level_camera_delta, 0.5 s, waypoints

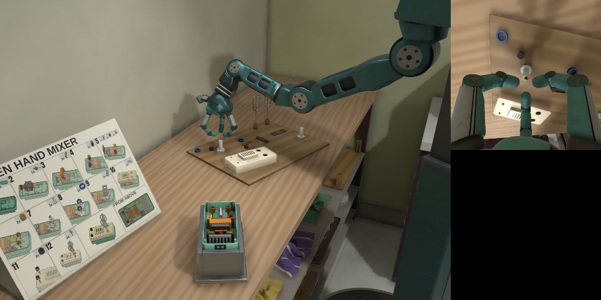R -27 625 1372, 0 100 0, 92 0 39, 25, tips 0 -21 136, 18 11 136, -18 10 136. Base. Camera 702, -1 45 89, 100 1 0

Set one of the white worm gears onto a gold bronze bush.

R500553500500500500499t500500500i500500500m500500500 B500500500
